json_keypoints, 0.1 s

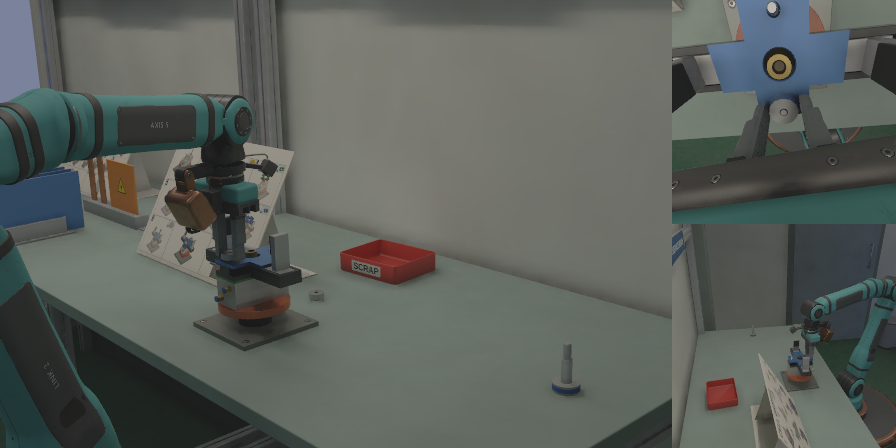R 373 120 150, 0 0 -100, 13 -99 0, 34. Camera -416 -1111 584, 62 74 -26, 76 -65 -4
{"arm": {"points": [373.2, 119.9, 269.7, 369.1, 147.0, 149.8, 376.3, 93.6, 149.6]}}

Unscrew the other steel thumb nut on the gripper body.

{"arm": {"points": [372.5, 120.5, 269.9, 380.7, 146.1, 149.9, 364.6, 94.7, 149.9]}}
